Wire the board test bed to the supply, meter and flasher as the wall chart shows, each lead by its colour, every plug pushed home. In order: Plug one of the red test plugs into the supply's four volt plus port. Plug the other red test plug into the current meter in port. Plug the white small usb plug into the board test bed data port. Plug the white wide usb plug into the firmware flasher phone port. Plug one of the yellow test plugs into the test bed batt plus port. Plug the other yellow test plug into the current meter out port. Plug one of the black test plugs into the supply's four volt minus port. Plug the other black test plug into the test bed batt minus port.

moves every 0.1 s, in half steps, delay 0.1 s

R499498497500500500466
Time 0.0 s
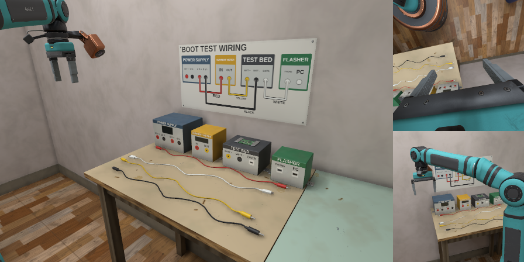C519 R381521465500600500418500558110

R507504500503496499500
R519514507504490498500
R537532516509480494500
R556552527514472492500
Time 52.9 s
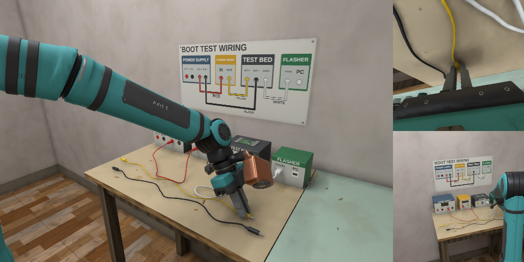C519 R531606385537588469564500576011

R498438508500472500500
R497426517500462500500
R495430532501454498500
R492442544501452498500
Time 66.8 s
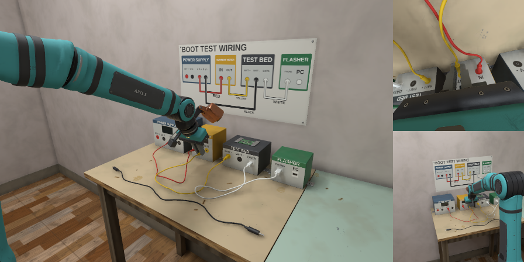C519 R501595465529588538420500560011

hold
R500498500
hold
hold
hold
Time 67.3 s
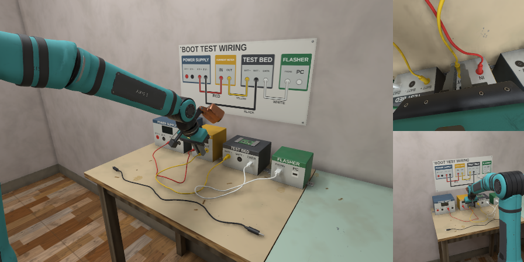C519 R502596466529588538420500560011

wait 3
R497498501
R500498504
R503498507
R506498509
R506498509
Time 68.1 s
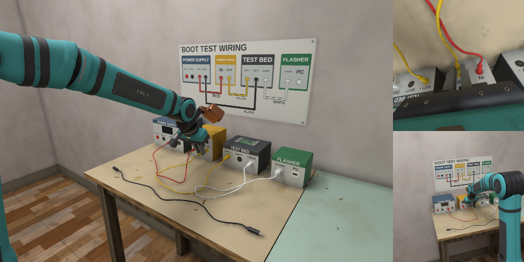C519 R502596467529588538420500560011

R506498509
R506496509
R505496510
R507498511
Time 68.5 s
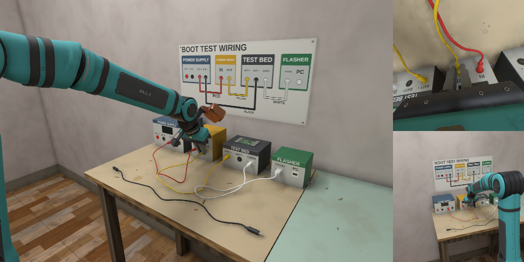C519 R503596468529588538420500560011

R507498511503500499500
R507498511
R509498512
R509498512
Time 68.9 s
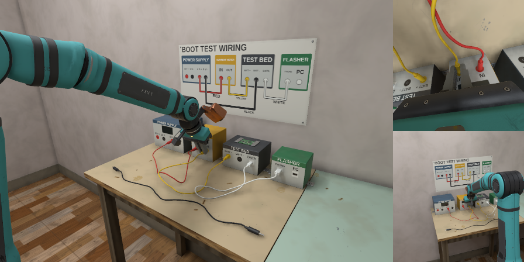C519 R504596469528588538420500560011

R507498511
hold
R499498502
R498498499
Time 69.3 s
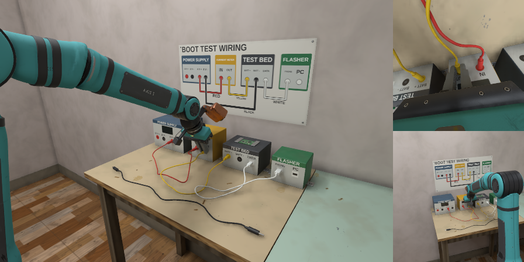C519 R505596470528588538420500560011

R497498498
R496498495
hold
hold
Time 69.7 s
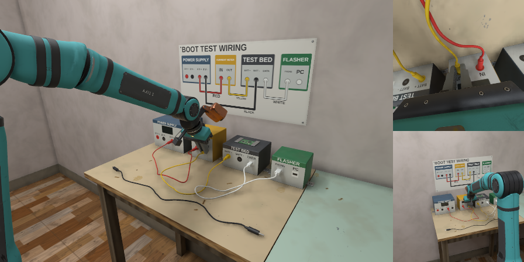C519 R505596470529588539420500560011

R498496499500500500500
hold
hold
hold
R498498499
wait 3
R498498499500500500515
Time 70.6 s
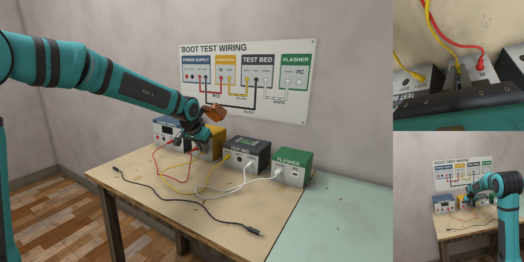C519 R505596470529587539420500560011

hold
hold
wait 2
R493486493500498500500
R483468485500492500500
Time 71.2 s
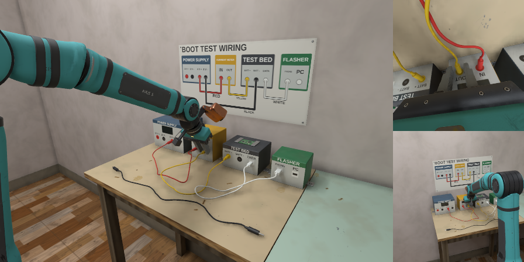C519 R504596470529587539420500560026

R461452476500482500500
R433446471500468500500
R410456475500458500500
R395474480499452502500
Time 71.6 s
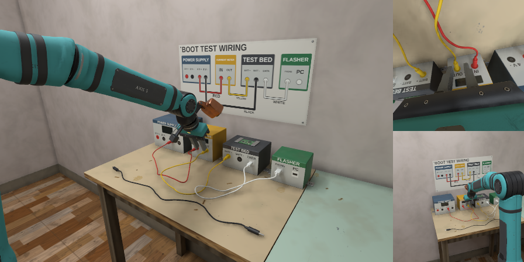C519 R499590467526587541415500553026

R391490487499452502500
R389498491499452502500
R387502490499452502500
R386502491499450502500
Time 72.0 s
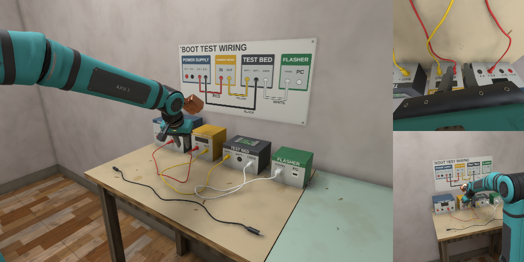C519 R482587465514588546404500527026

R387502490499450502500
R387500490499450502500
R385500489499452502500
R385500489499452502500
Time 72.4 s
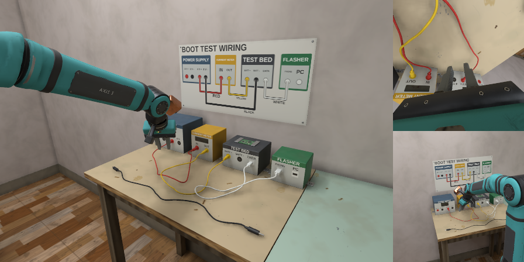C519 R460588463498588547400501495026

R386502487499452502500
R388502488501452503500
R389500486501450503500
R387502485499450502500
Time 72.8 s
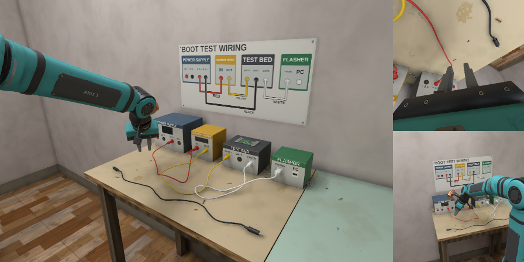C519 R444588461487588545404501471026

R389504486499450502500
R393510487499452502500
R411522488499456502500
R434538490499462502500
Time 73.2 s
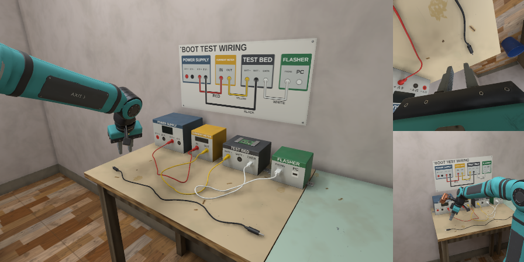C519 R423589459474589538418501442026

R459544491499472502500
R479542496499480502500
R492528498
R497518498500494500500
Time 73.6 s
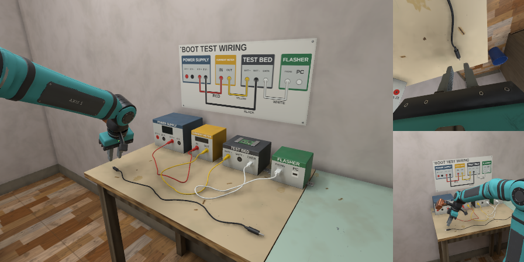C519 R416595458468589533428500430026

R499508497
hold
hold
hold
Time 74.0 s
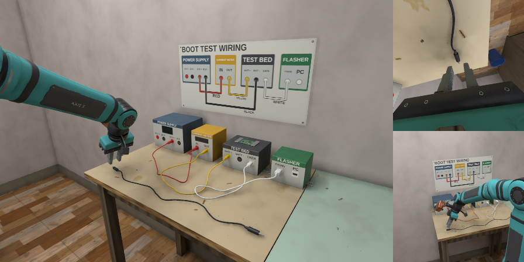C519 R416598458467589532430500428026

hold
R499516497
R499534497
R499546497
R500542500
R501528498
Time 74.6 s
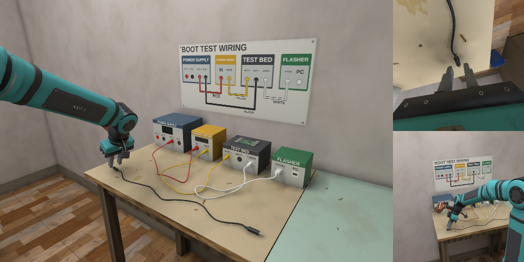C519 R416604458467589532430500429026

hold
hold
R498498499500500500475
hold
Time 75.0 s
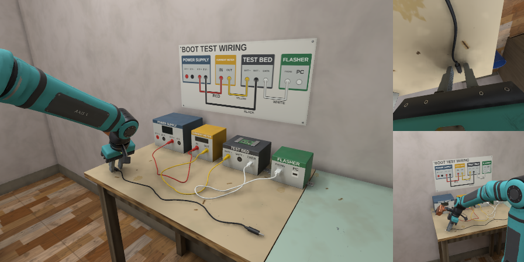C519 R416606458467589532430500429026

hold
hold
R501494498
R501480498502506501500
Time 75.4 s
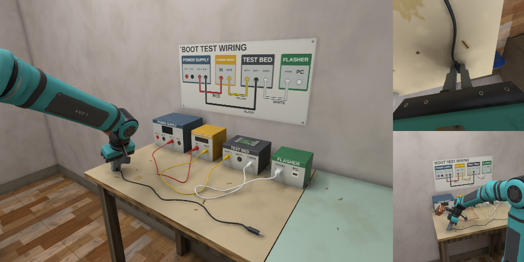C519 R416606458467589532430500429011

R503462499502514501500
R510442503500528500500
R520430510501538498500
R532436517501546498500
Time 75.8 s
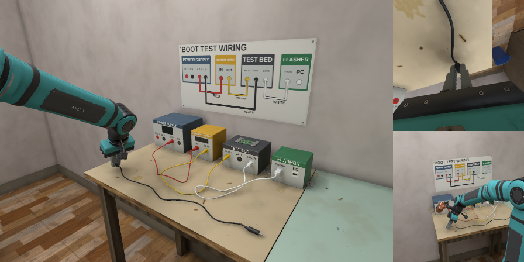C519 R417599458471589536421499438011

R543448522501548498500
R553464525500548500500
R561478528500548500500
R566486531501548498500
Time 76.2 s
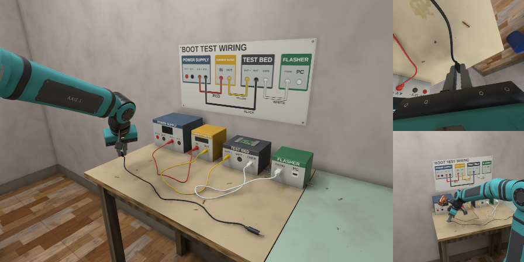C519 R424592462481589542409499459011

R567492532501548498500
R569494533501548498500
R570496531501548498500
R570496531501548498500
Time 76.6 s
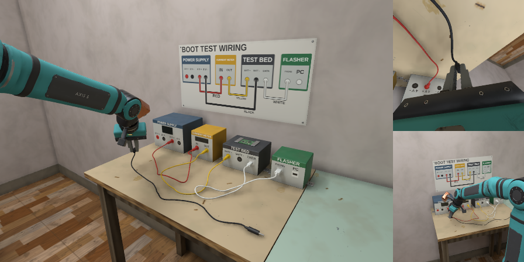C519 R436591468493589546401499487011

R570496531501548498500
R570494531501548498500
R570494531501548498500
R570496531499548497500
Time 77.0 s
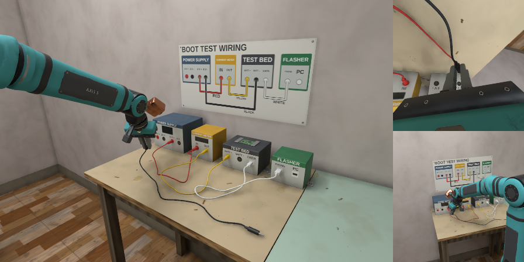C519 R449590474508588546402499518011

R572498532499548497500
R573504538499548497500
R574510543501546498500
R568518546500540500500
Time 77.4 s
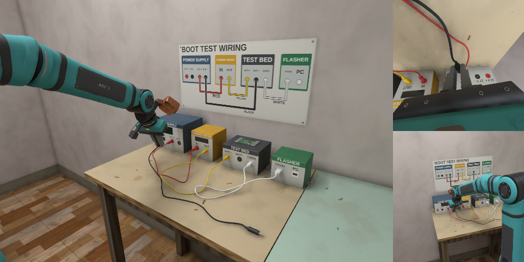C519 R460591479519589542409500542011

R558524547500532500500
R543522538500522500500
R527516528501514498500
R514510516501508498500
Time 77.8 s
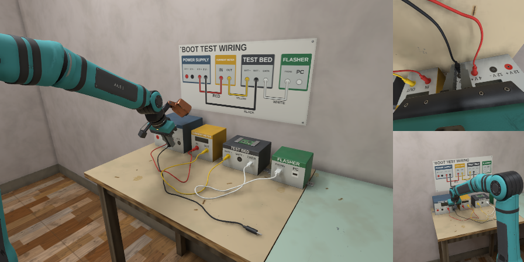C519 R470595487526589538418500558011

R506504509
hold
R502498501
R501498498
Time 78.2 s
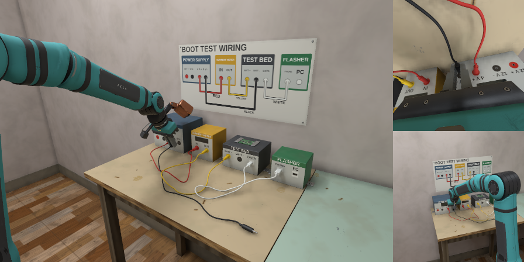C519 R471596489528588538420500560011

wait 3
R500498500
R503498502
R506498506
R507498507
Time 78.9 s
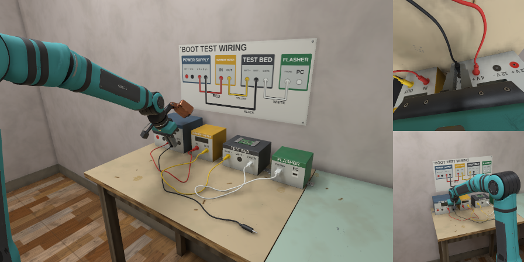C519 R471596489528588537420500560011

R506498509
R506498509
R506498509
R506496509
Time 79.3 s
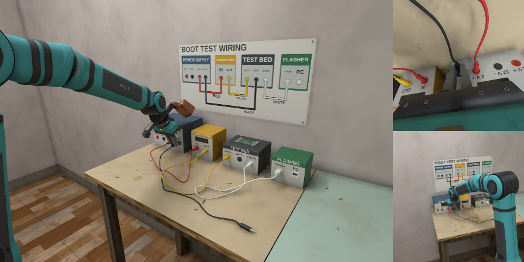C519 R473596491528589537420500560011

R507496511500500500500
R507496511
R509496512
R509496512
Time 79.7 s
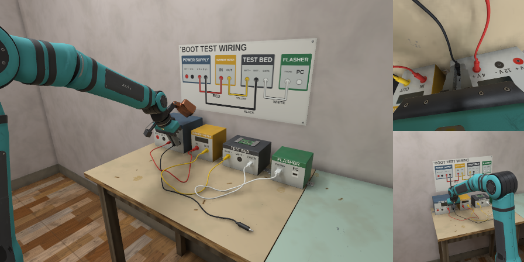C519 R474596492528589536420500560011

R509498512
hold
R502498504
R500498500
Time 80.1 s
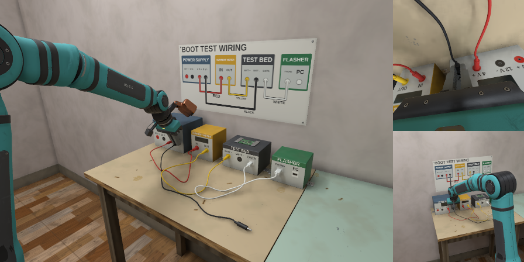C519 R475596493528589536420500560011

R497498498
R496498495
hold
hold
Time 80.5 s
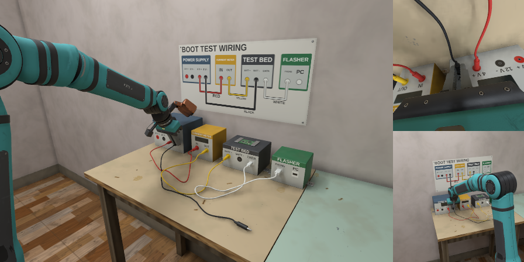C519 R475596493528588537420500560011

R499496497500500500500
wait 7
R499498497500500500515
hold
hold
hold
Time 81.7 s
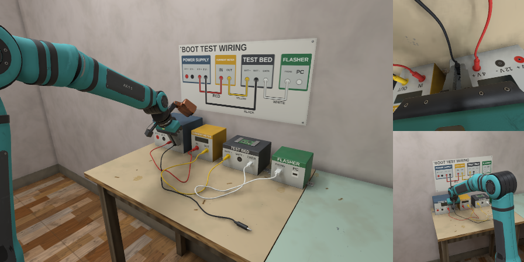C519 R475596493528588537420500560011

hold
hold
hold
R495486492500502500500
R490470482500506500500
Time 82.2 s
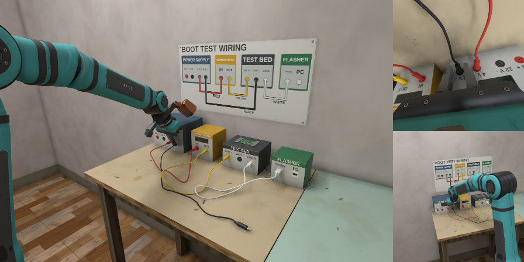C519 R474596493528589537420500560026

R494452456500516500500
R505444426500528500500
R524452400500538500500
R542472385500544500500
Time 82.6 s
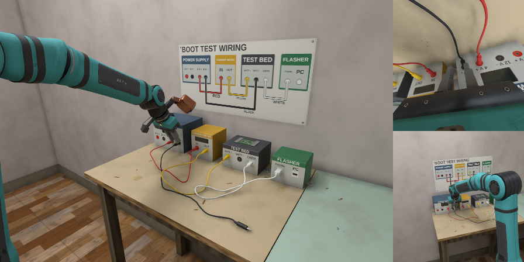C519 R475588483533588533429500570026

R555490379500546500500
R562500376500548500500
R563500374498548499500
R561500373498548499500
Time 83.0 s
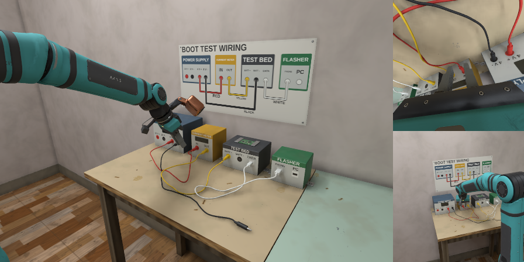C519 R485587463540588524450499587026

R561500373498548499500
R560500375498548499500
R560500375498548499500
R560500375498548499500
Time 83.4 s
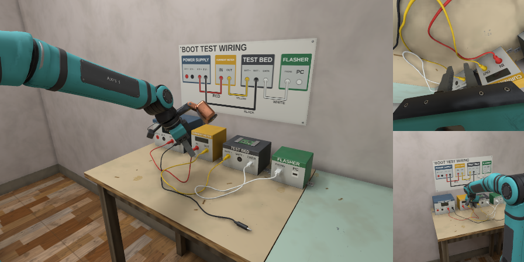C519 R494587445545589513473499596026

R558500374498548499500
R558502374498548499500
R558500374498548499500
R558500374498548499500
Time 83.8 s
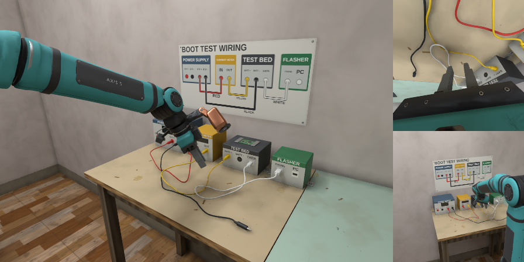C519 R504588424546589501500499600026

R556500373498548499500
R556502373497548498500
R555502374497548498500
R555502374497548498500
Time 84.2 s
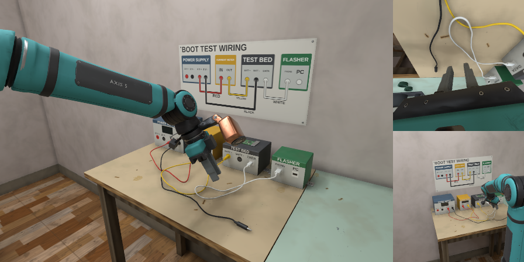C519 R514588403545588488528499596026

R554504376498548499500
R552508380498548499500
R543522399498542499500
R530538427497536501500
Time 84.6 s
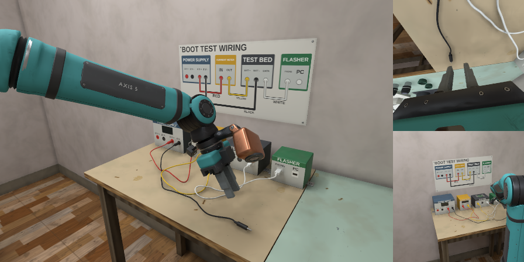C519 R523589382540588476553499585026

R515546456497524501500
R506540478498516499500
R501528491498508499500
R499514497
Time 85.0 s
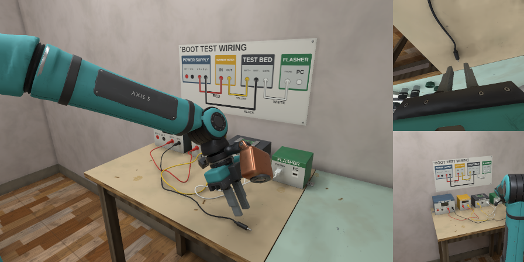C519 R526597375536588469565500576026

R498508499500502500500
hold
hold
hold
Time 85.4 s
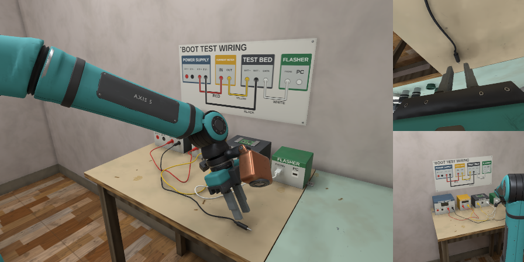C519 R526598375536588469566500575026

R497514501
R497532501
R498544499
R498542499500502500500
R498528499
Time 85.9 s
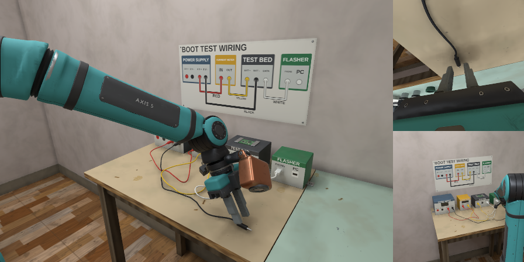C519 R526603375536588469566500575026

hold
hold
R498498499500500500474
hold
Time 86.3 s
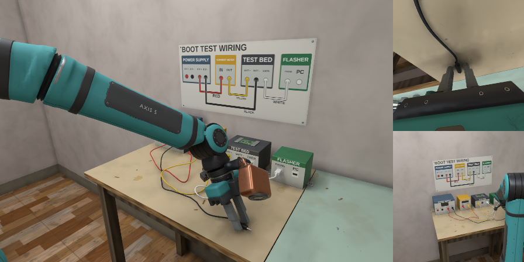C519 R526606375535588469566500575026

hold
hold
R497494501500498500500
R497480501500492500500
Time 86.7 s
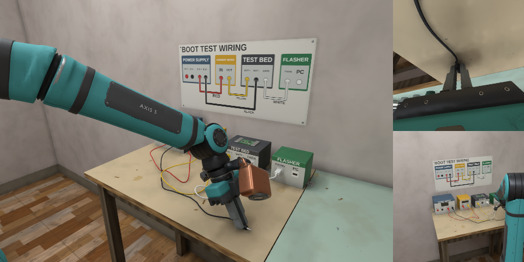C519 R526606375535588469566500575011

R499460502500484500500
R501440510501472498500
R501430522501460498500
R501434536501454498500
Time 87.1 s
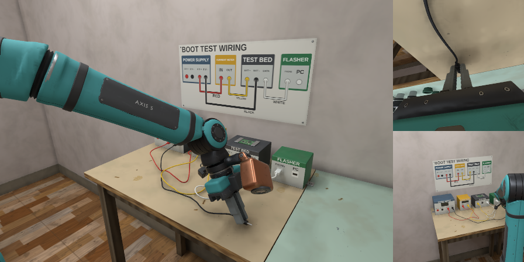C519 R526600376538588473558500582011

R500446547501450498500
R501464557500450500500
R499474563500450500500
R500484570501452498500
